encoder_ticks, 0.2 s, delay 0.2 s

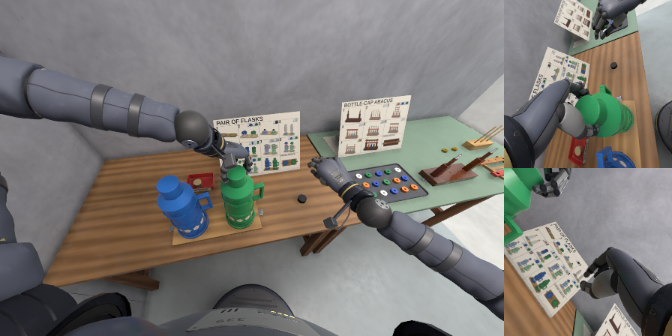R joints 13 60 -39 125 -22 -21 58, 525 -177 1036, 74 19 -65, 47 54 70, 1, tips 15 35 124, 16 59 125, 6 44 74, -10 40 66, -21 39 60. L joints 122 38 -126 123 79 -40 47, 450 79 1072, -8 7 -99, -72 68 10, 56, tips 13 -11 124, 24 -82 126, 6 -82 125, -10 -43 56, -22 -42 51. Torso joints 774. Base. Camera 126 5 1482, 65 5 -75, 7 -100 0
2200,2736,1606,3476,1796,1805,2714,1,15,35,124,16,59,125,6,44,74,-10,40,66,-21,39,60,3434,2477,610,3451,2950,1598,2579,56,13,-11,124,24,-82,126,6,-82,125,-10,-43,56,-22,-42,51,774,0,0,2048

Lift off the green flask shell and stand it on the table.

2204,2736,1603,3474,1800,1806,2713,1,15,35,124,16,59,126,6,43,74,-10,40,66,-21,39,59,3396,2377,679,3481,2830,1281,3233,41,19,-38,119,23,-69,125,6,-71,123,-11,-42,57,-21,-41,52,773,0,0,2048
